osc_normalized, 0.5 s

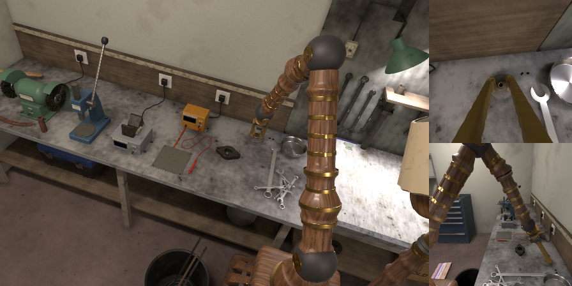R 350 -782 37, 2 -49 -87, -100 -4 0, 31. Camera 329 622 1227, 13 -71 -69, -95 -29 12

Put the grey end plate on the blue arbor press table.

[0.196, 0.246, 0.413, 0.000, 0.000, 0.000, 0.98]
